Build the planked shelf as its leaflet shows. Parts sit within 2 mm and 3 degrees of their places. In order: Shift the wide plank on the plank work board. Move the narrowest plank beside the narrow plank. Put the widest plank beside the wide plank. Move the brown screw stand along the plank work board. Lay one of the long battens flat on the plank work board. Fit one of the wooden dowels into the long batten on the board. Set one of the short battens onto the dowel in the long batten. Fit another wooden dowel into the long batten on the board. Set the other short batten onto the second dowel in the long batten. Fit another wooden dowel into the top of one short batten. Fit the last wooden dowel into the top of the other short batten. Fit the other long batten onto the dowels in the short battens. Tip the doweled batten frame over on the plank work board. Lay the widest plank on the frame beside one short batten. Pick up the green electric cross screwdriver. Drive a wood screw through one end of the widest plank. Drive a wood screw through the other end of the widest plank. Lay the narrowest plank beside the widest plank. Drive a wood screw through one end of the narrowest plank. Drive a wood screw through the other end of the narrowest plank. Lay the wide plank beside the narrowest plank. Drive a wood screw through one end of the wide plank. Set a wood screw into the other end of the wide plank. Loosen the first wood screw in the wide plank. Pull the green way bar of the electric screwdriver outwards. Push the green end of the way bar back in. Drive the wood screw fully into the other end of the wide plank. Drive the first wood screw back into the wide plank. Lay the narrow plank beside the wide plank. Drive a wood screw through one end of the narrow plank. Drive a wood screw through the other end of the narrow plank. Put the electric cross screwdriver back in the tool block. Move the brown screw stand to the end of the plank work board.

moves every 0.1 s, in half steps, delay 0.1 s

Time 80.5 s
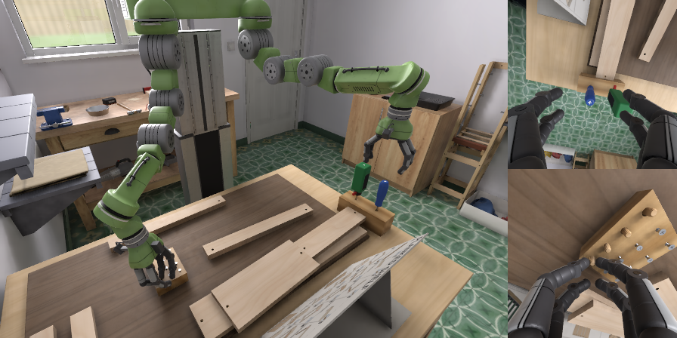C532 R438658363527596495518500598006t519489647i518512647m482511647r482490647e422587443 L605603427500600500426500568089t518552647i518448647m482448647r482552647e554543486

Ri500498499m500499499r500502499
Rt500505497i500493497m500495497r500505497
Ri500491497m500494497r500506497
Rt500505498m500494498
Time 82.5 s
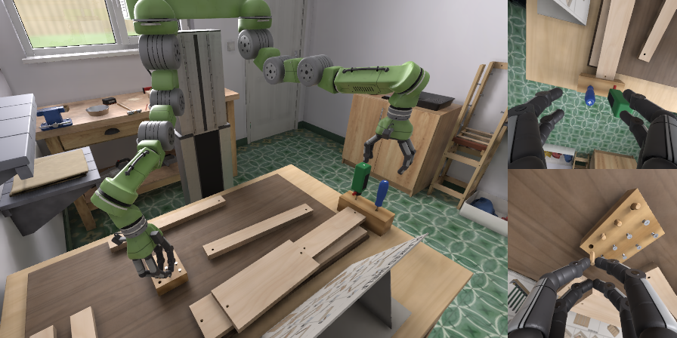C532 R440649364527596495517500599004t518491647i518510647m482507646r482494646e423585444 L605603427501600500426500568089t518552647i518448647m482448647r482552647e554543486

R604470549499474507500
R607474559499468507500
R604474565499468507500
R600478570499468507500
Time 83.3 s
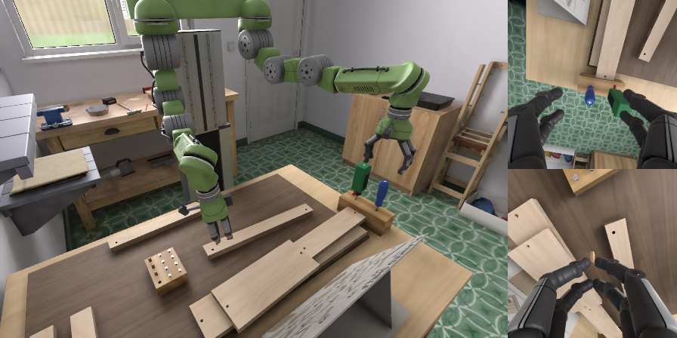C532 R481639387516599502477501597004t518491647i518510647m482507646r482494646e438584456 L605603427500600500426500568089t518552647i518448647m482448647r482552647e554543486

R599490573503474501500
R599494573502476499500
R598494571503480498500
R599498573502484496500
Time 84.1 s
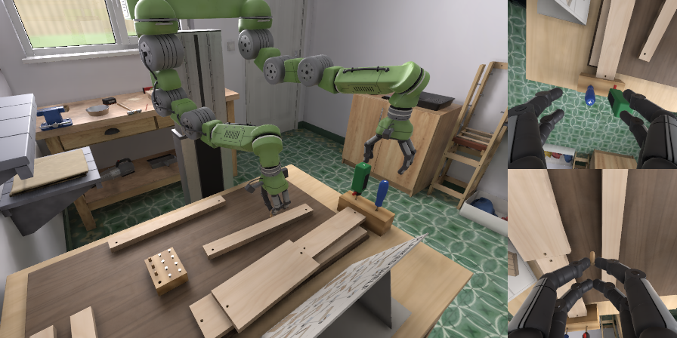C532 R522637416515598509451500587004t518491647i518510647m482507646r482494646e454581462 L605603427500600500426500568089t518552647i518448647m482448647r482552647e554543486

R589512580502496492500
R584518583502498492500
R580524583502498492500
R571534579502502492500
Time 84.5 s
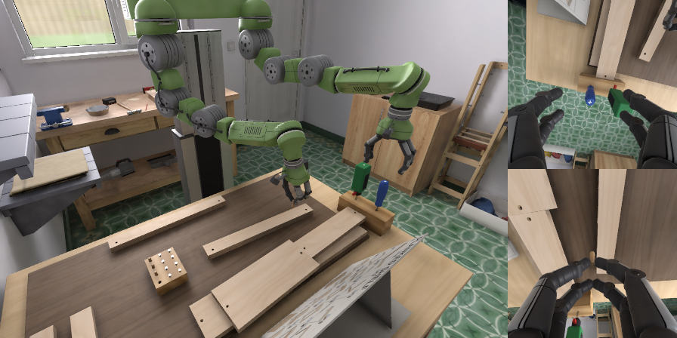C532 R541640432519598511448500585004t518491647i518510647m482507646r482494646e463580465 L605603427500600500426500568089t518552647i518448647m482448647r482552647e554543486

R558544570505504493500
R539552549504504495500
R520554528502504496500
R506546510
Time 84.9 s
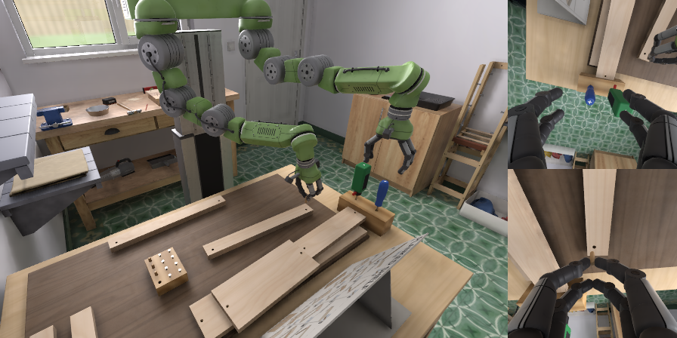C532 R554648447522597514449500586004t518491647i518510647m482507646r482494646e469582469 L605603428500600500426500568089t518552647i518448647m482448647r482552647e554543486

R498536504
R496518500
hold
hold
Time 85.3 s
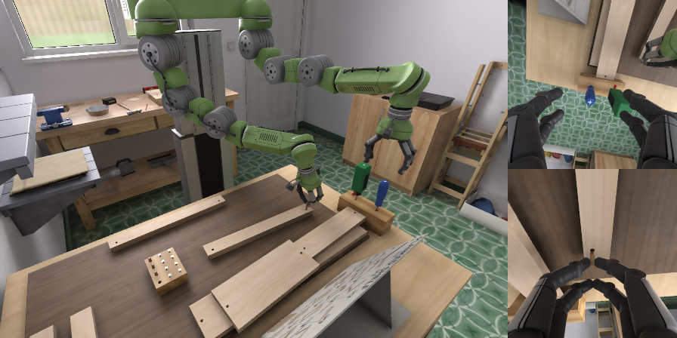C532 R555656448523596514450500587004t518491647i518510647m482507646r482494646e470584469 L605603427500600500426500568089t518552647i518448647m482448647r482552647e554543486

hold
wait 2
R495498499
hold
hold
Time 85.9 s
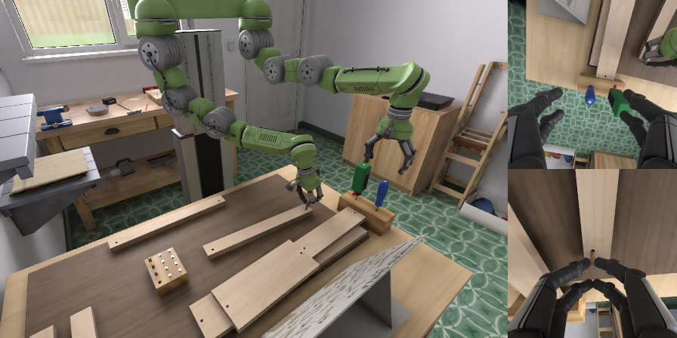C532 R555656448524596513450500587004t518491647i518510647m482507646r482494646e470584469 L605603427500600500426500568089t518552647i518448647m482448647r482552647e554543486

hold
R497502502
R497506502501500497500
R497508502
R498508501
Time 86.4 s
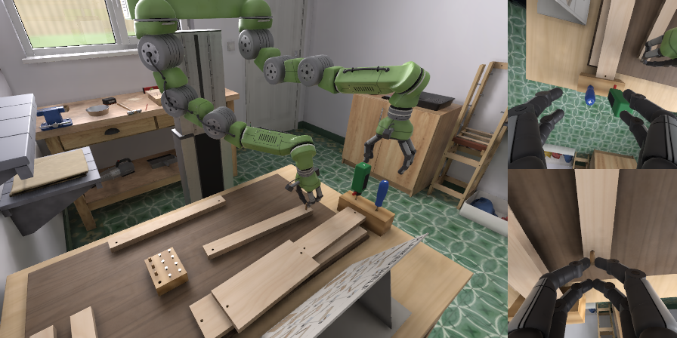C532 R555657448524596514450500587004t518491647i518510647m482507646r482494646e469584469 L605603427500600500426500568089t518552647i518448647m482448647r482552647e554543486

R498504501
hold
hold
Rt500503499i500496499m500497499r500503499
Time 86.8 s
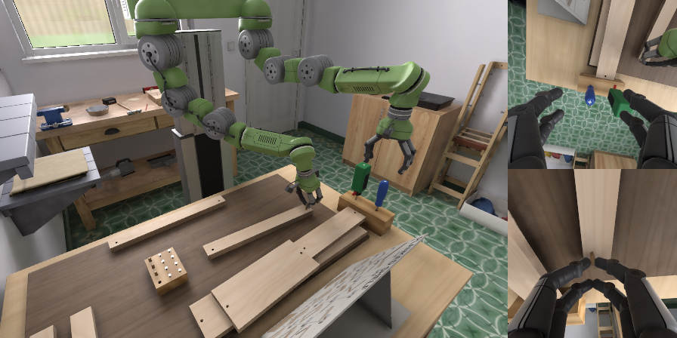C532 R555658448525596514450500587004t518491647i518511647m482507646r482494646e469585469 L605603427500600500426500568089t518552647i518448647m482448647r482552647e554543486

Rt500501500i500500501m500499500r500501500
Rt500499500i500501500m500501500r500499500
Rt500498500i500501500m500502500r500498500
Rt500498499i500502499m500502499r500498499
Rt500497500i500503500m500503500r500497500
Rt500494500i500506499m500507500r500492500
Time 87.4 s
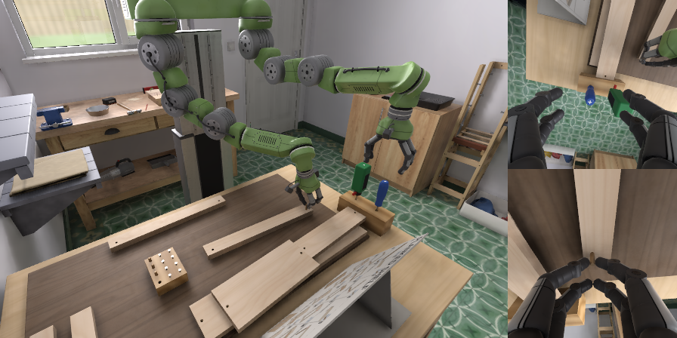C532 R555658448524596514450500587008t518489647i518512647m482509646r482492646e469585469 L605603427500600500426500568089t518552647i518448647m482448647r482552647e554543486

Rt500495500i500503500
Rm500505500r500494500
hold
hold
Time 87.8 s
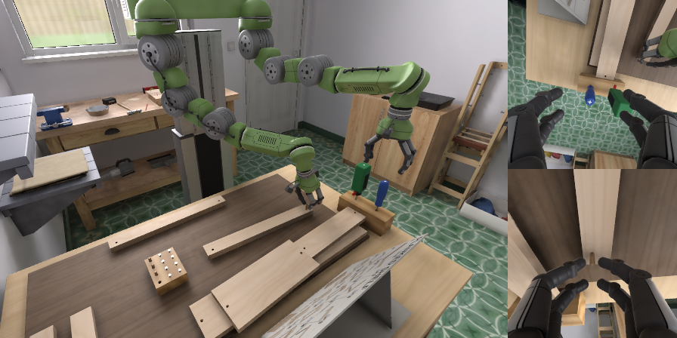C532 R555658448525596514450500587017t518483647i518517647m482515646r482485646e469585469 L605603427500600500426500568089t518552647i518448647m482448647r482552647e554543486

hold
R496478500t500495500i500506500m500506501r500494501
R492460498t500489500i500511500m500511501r500489501
R467460487495508499500t500485500i500516500m500516500r500484500
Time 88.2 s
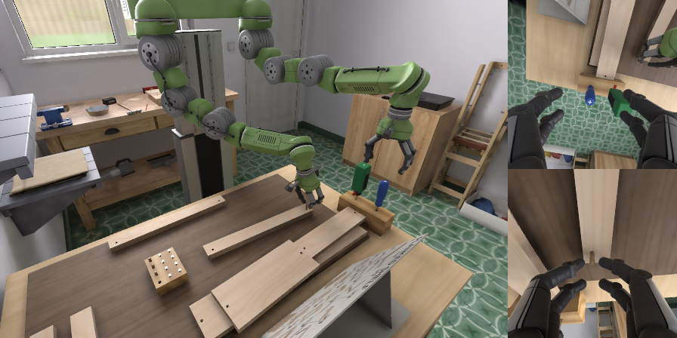C532 R555656448525596514450500587023t518480647i518519647m482519647r482481647e469585469 L605603427500600500426500568089t518552647i518448647m482448647r482552647e554543486

R435476475490514499500t500483500i500518500m500518500r500482500
R412490463493520499500t500488500i500514500m500514500r500486500
R407496454499520498500t500493500
R415502452504518500500
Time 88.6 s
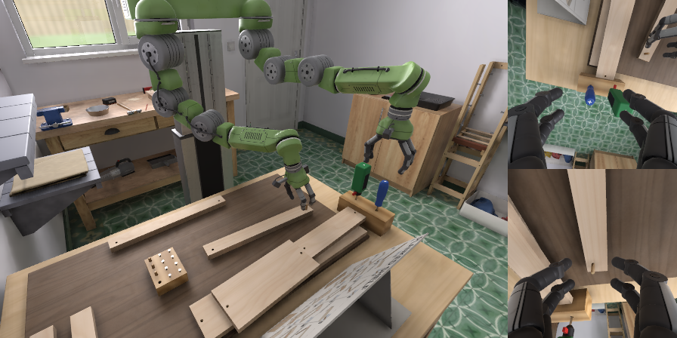C532 R543651442527596507459505591060t518462647i518538647m482538647r482462647e458588472 L605603428500600500426500568089t518552647i518448647m482448647r482552647e554543486

R429504456508516502500
R445502464506512503500
R458500475504506502500
R477500488
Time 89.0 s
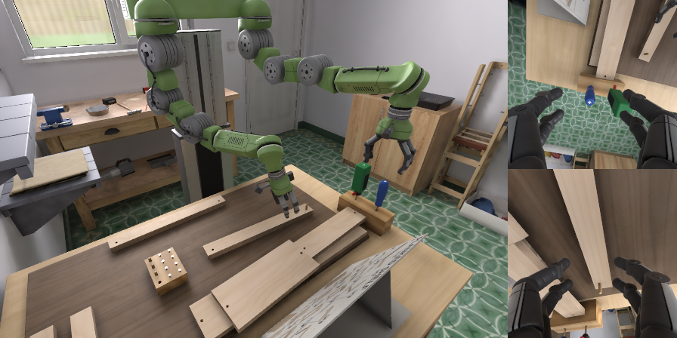C532 R529652434527596508469501595064t518460647i518540647m482539647r482460647e448590472 L605603427500600500426500568089t518552647i518448647m482448647r482552647e554543486

hold
R497498502500500500500
hold
R498498501
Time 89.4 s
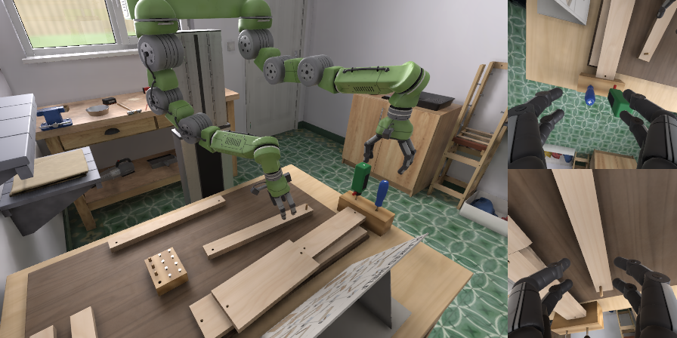C532 R527652433527596509469500595064t518460647i518540647m482539647r482460647e447590472 L605603427500600500426500568089t518552647i518448647m482448647r482552647e554543486

hold
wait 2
R499500503
hold
hold
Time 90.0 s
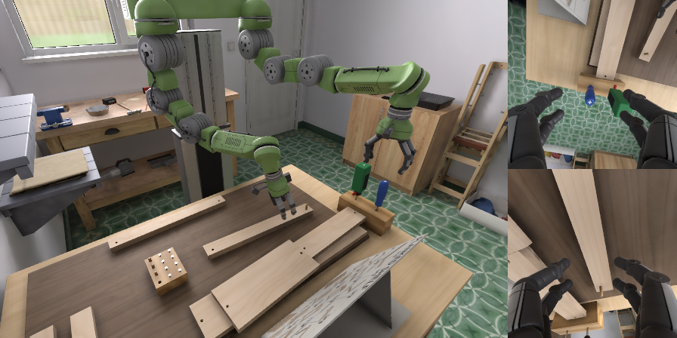C532 R527652433527596509469500595064t518460647i518540647m482539647r482460647e447590472 L605603427500600500426500568089t518552647i518448647m482448647r482552647e554543486

hold
B502497500
B507488500
R497498499 B515475500
B522462500
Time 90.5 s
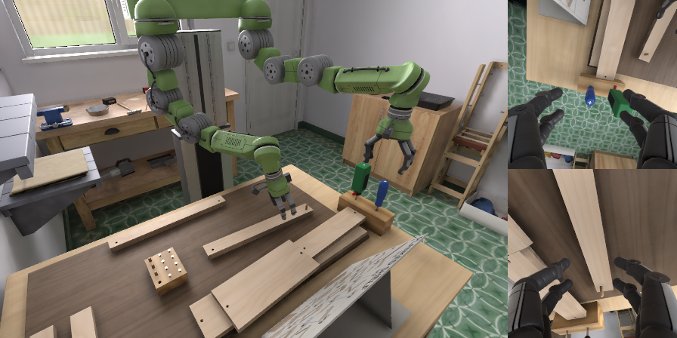C532 R527652432526596508469500595064t518460647i518540647m482539647r482460647e446590470 L605603427500600499426501568089t518552647i518448647m482448647r482552647e553543485

B528453500
B531447500
B531446500
B529450500
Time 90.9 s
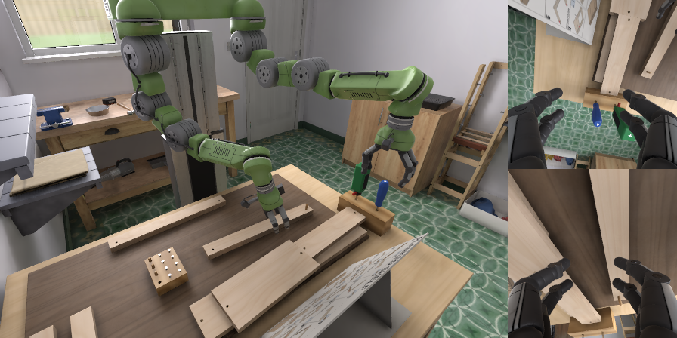C532 R518652412527596509469500595064t518460647i518540647m482539647r482460647e438590451 L596603407500600500426500568089t518552647i518448647m482448647r482552647e545543465

B525458500
B519469500
B510482500
hold
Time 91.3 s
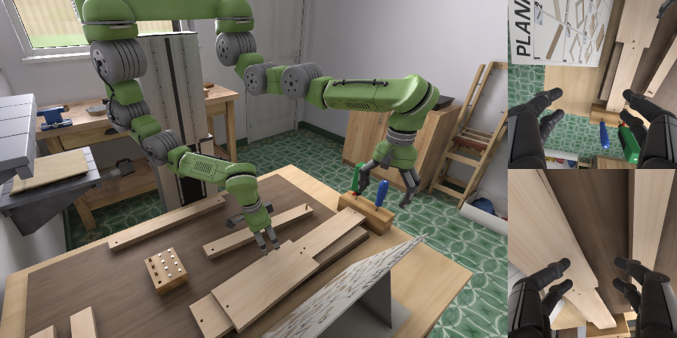C532 R509652392527596509469500595064t518460647i518540647m482539647r482460647e429590432 L587603387501600500426500568089t518552647i518448647m482448647r482552647e536544447

hold
hold
hold
hold
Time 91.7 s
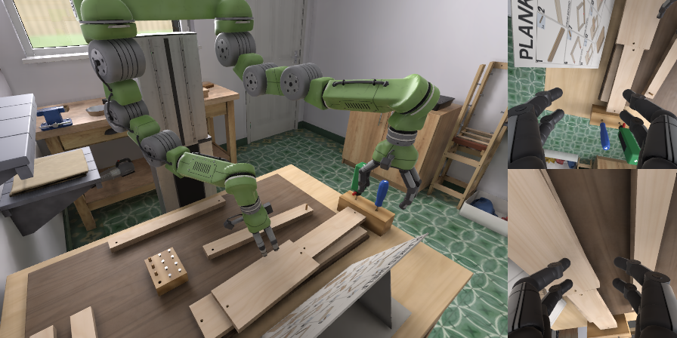C532 R509652393527596508469500595064t518460647i518540647m482539647r482460647e429590431 L587603387500600500426501568089t518552647i518448647m482448647r482552647e536544446

hold
hold
hold
hold
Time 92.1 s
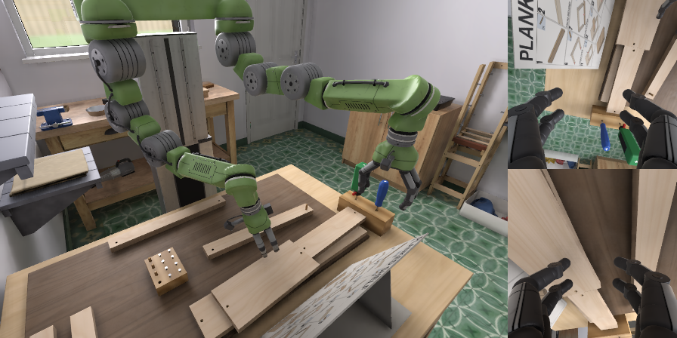C532 R509652391527596509469500595064t518460647i518540647m482539647r482460647e429590431 L586603386500600500426500568089t518552647i518448647m482448647r482552647e536543445

hold
R480500489503510501500
R460502470506524503500
R440504451507540505500
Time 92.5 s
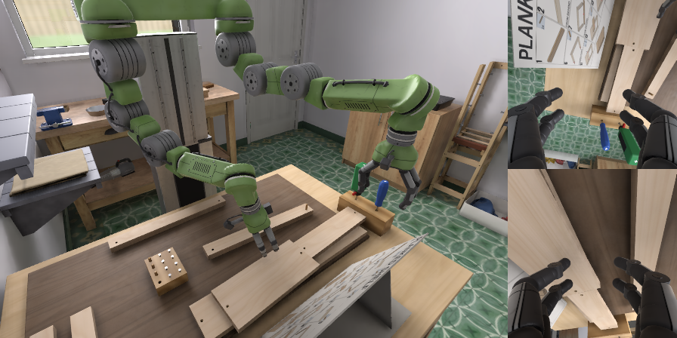C532 R508652391527596509471499596064t518460647i518540647m482539647r482460647e428590431 L587603387500600500426500568089t518552647i518448647m482448647r482552647e536543446

R430506438510554506500
R430502429510562506500
R434498429511566507500
R445488432510566506500
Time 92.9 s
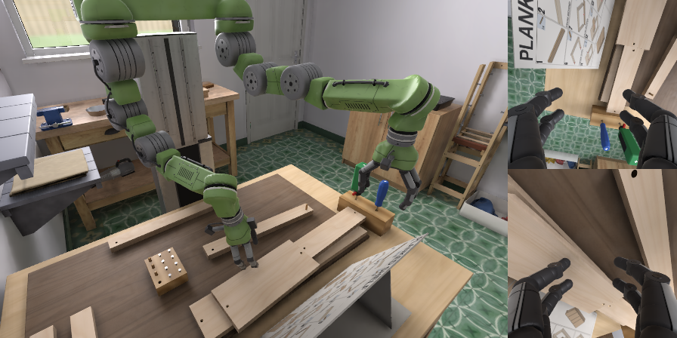C532 R495653379526596506505492600064t518460647i518540647m482540647r482460647e423590429 L587603386500600500426500568089t518552647i518448647m482448647r482552647e536543445

R449484435509566504500
R453476437509566504500
R453472442509566504500
R457464444508566502500
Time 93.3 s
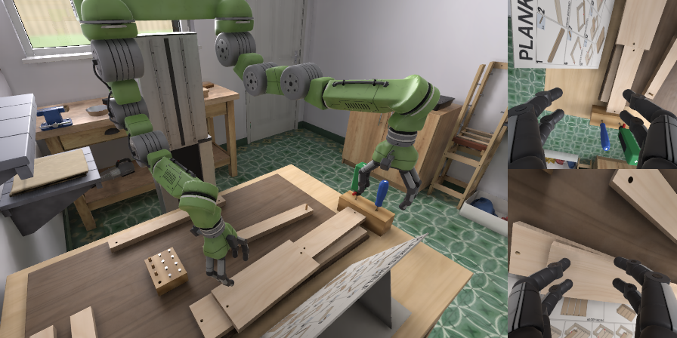C532 R485650365525597502550485585064t518460647i518540647m482540647r482460647e421587425 L587603386500600500426500568089t518552647i518448647m482448647r482552647e536543445

R457462449510566501500
R456458451510566501500
R456458456510566501500
R457458458510566501500
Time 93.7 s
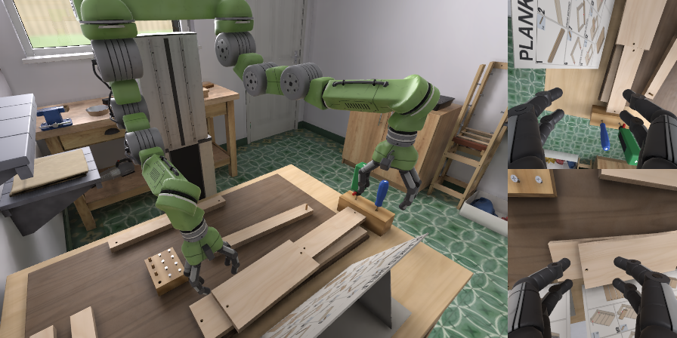C532 R476643354524597498583481552064t518460647i518540647m482540647r482460647e420583422 L586603386500600500426500568089t518552647i518448647m482448647r482552647e536543446

R458460462510566501500
R459462464510566501500
R458466466512566500500
R457470469512566500500
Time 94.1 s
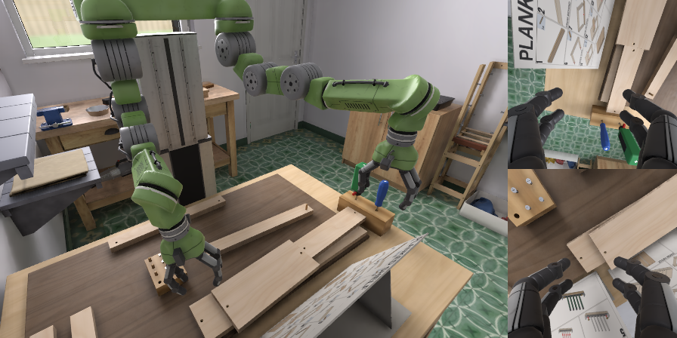C532 R467635346521598494598479507064t518460647i518540647m482540647r482460647e419578418 L587603386500600500426500568089t518552647i518448647m482448647r482552647e536543446

R455474473510568501500
R454480476510568501500
R455486477510566501500
R454492480510566501500
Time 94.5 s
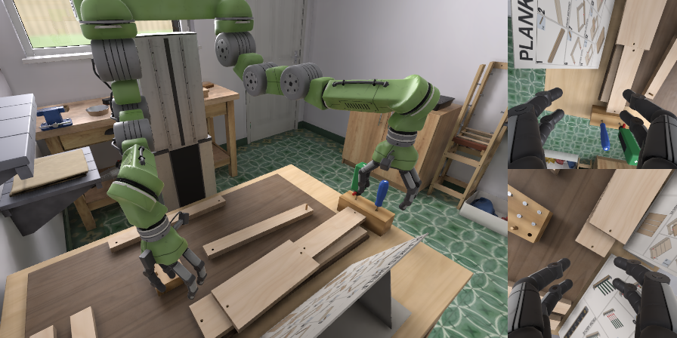C532 R458630339518598493590481460064t518460647i518540647m482540647r482460647e417574416 L586603386500600500426500568089t518552647i518448647m482448647r482552647e536543446

R452498481510566501500
R452504484510566501500
R453510486508566502500
R451518487508566502500
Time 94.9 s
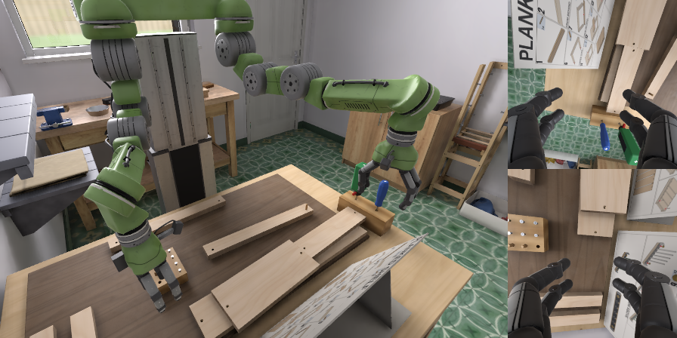C532 R449629335514599493562486423064t518460647i518540647m482540647r482460647e415571413 L586603386500600500426500568089t518552647i518448647m482448647r482552647e536543446

R449524488508566502500
R447532489509566504500
R447538489507566505500
R446542487506566503500
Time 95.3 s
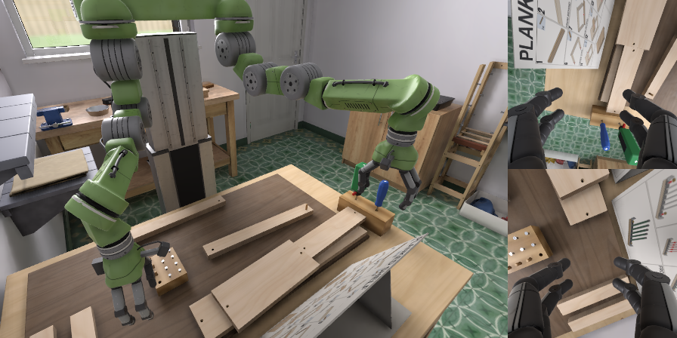C532 R438634332509599494520492402064t518460647i518540647m482540647r482460647e413570411 L586603386500600500426500568089t518552647i518448647m482448647r482552647e536543446

R445548488506566503500
R442550487506568503500
R439554486506568503500
R437556483505566504500
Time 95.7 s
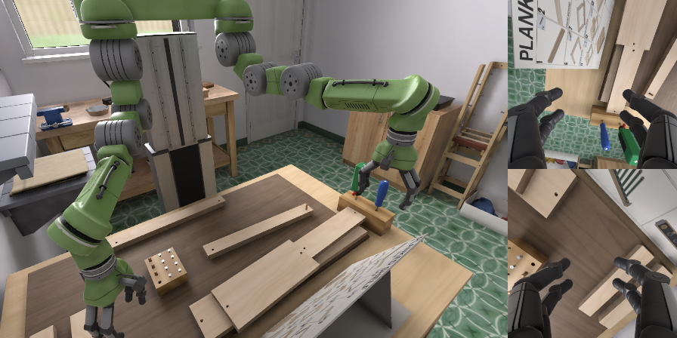C532 R427644329504600497473498404064t518460647i518540647m482540647r482460647e411571407 L586603386500600500426500568089t518552647i518448647m482448647r482552647e536543446

R435556479505564504500
R435548475504558502500
R439536473501552502500
R448522474499540503500
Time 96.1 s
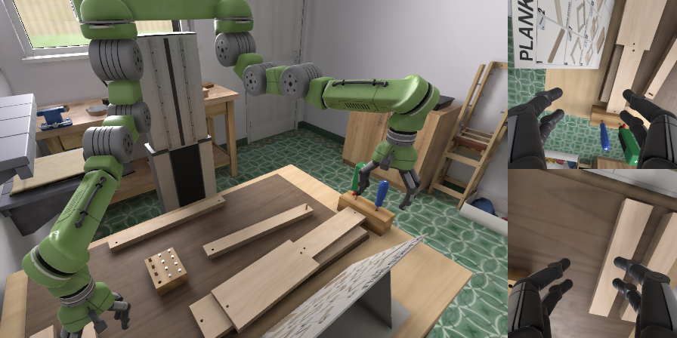C532 R414656324501600500433501425064t518460647i518540647m482540647r482460647e407572399 L586603386500600500426500568089t518552647i518448647m482448647r482552647e536543446

R460512479499528503500
R476502486498516501500
hold
hold
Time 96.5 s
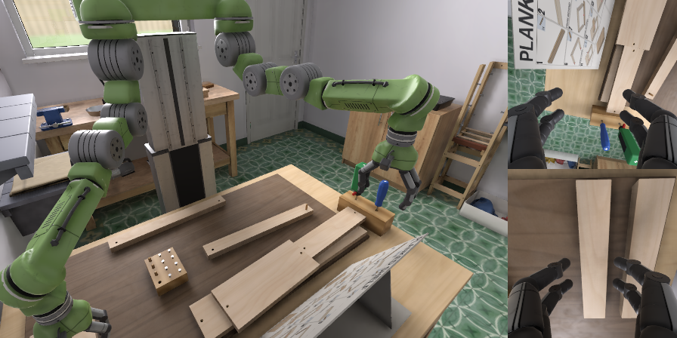C532 R405660319500600500418500442064t518460647i518540647m482540647r482460647e404572393 L586603386501600500426500568089t518552647i518448647m482448647r482552647e536543446

hold
hold
hold
R500498504
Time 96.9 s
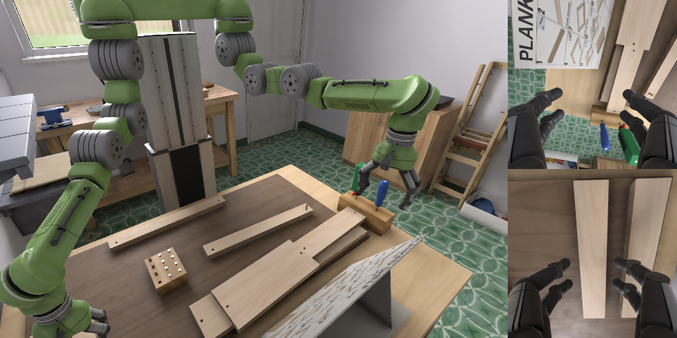C532 R405659319500600500418500442064t518460647i518540647m482540647r482460647e404572393 L586603386500600500426500568089t518552647i518448647m482448647r482552647e536543446

Re502546508
hold
hold
R500514500
R501530497
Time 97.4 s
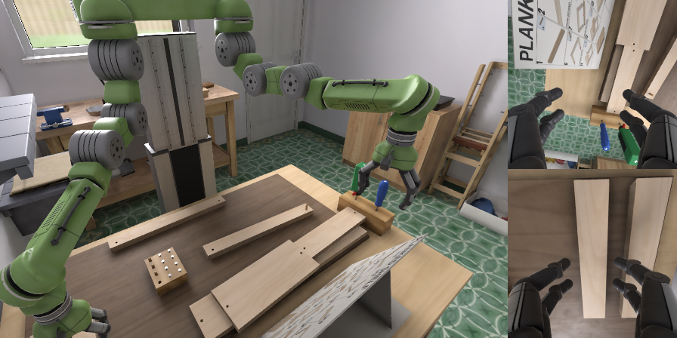C532 R405659320500600500418500442064t518460647i518540647m482540647r482460647e404572393 L586603386501600500426500568089t518552647i518448647m482448647r482552647e536543446

R499538498
R500534500
R499520503
hold
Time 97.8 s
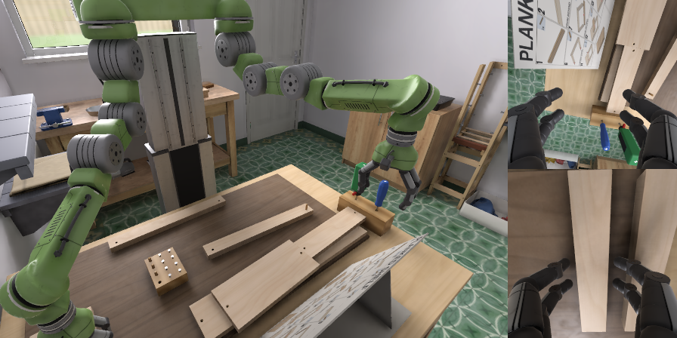C532 R405667319500600500418500442064t518460647i518540647m482540647r482460647e404574391 L586603386500600500426500568089t518552647i518448647m482448647r482552647e536543446

R500498504
hold
Rt500503500i500497500m500497500r500503500
Rt500505500i500495500m500495500r500505500
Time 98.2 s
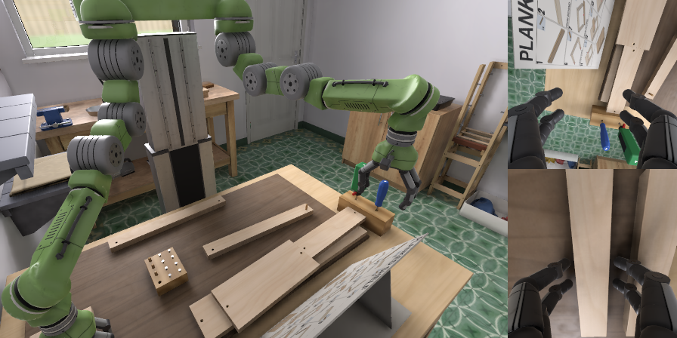C532 R405667319500600500418500442064t518460647i518540647m482540647r482460647e404574390 L586603386501600500426500568089t518552647i518448647m482448647r482552647e536543446

Rt500505500
Rt500505500i500495500m500495500r500505500
Rt500505500i500494500m500495500r500506500
Rt500506500i500494500m500495500r500506500
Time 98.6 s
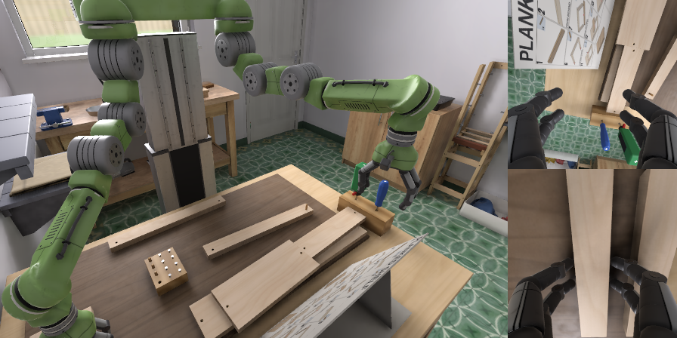C532 R405668319500600500418500442053t518466647i518535647m482535647r482465647e404574390 L586603386500600500426500568089t518552647i518448647m482448647r482552647e536543446

Rt500506499i500494499m500494499r500506499
Rt500501499i500499499m500494499r500506499
Rt500510497i500486496m500486496r500514496
Rt500527490i500461484m500463485r500537484
Rt500541479i500445466m500446467r500554466
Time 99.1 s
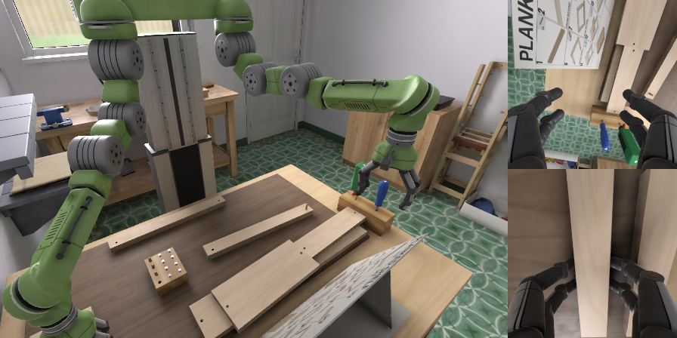C532 R405668319500600500418500442044t518470646i518531646m482530647r482470647e404574391 L586603386500600500426500568089t518552647i518448647m482448647r482552647e536543446

Rt500544476i500442461m500442462r500557461
Rm500443462
Rt500542477r500556463
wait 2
R499472503e501504506
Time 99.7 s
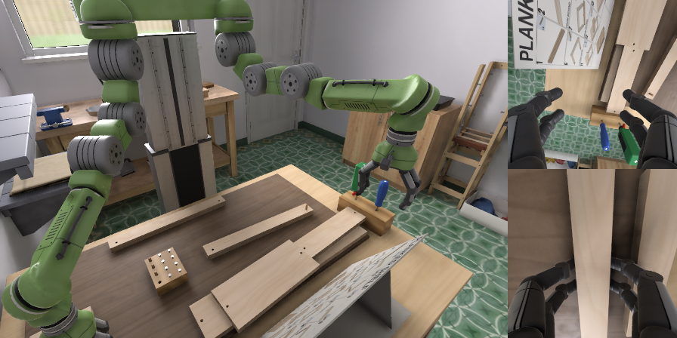C532 R405668319500600500418500442041t519473645i518529646m482529646r482473646e404574390 L586603386501600500426500568089t518552647i518448647m482448647r482552647e536543446

R505446504501498497500e501506513
R527426510508488486500e499504507 Le502496496
R552424519517474474500
R577430530520468466500
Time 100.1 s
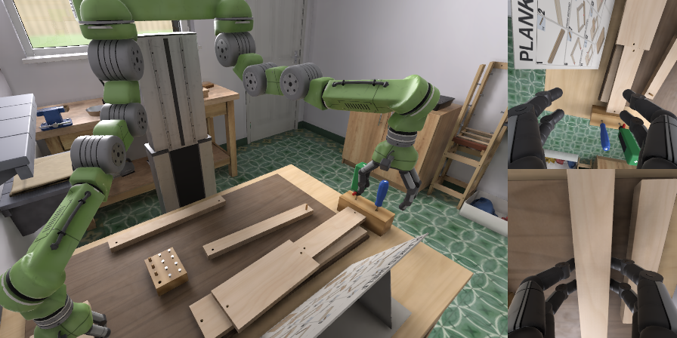C532 R407659320504600502420504440041t519473645i518529646m482529646r482473646e404575393 L586603386500600500426500568089t518552647i518448647m482448647r482552647e536543446

R594440541520468463500
R604454553519472464500
R605460560515476466500
R603466568512478468500
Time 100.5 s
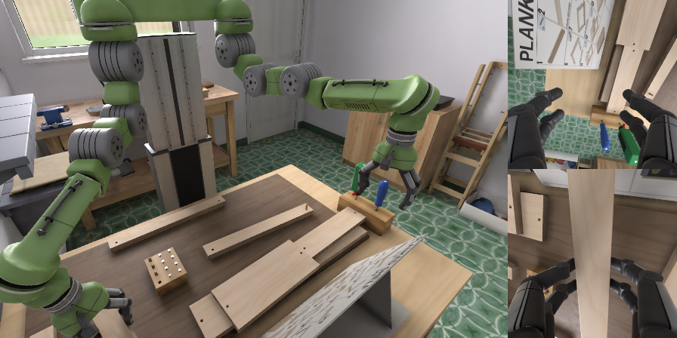C532 R426647327525595517439529427041t519473645i518529646m482529646r482473646e406569392 L586603386501600500426500568089t518552647i518448647m482448647r482552647e536543446

R602468571509478467500
R602472573509480467500
R600476574508482470500
R601478576506484471500
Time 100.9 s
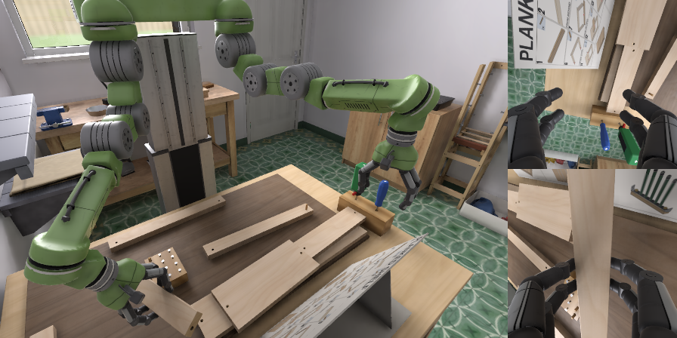C532 R447641340541587528458545421041t519473645i518529646m482529646r482473646e411568398 L586603386500600500426500568089t518552647i518448647m482448647r482552647e536543446

R601478576505486472500
R600480579505486472500
R600482579503486473500
R600484579501486474500
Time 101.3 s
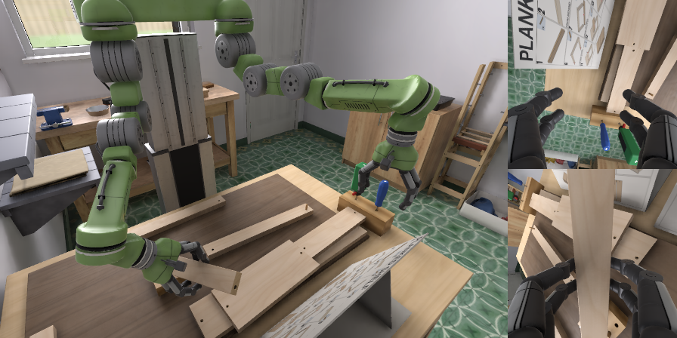C532 R467637355553577535476553419041t519473645i518529646m482529646r482473646e415569406 L586603386500600500426500568089t518552647i518448647m482448647r482552647e536543445

R597484578500488472500
R598484580500488472500
R598484580500490472500
R598484580499490473500
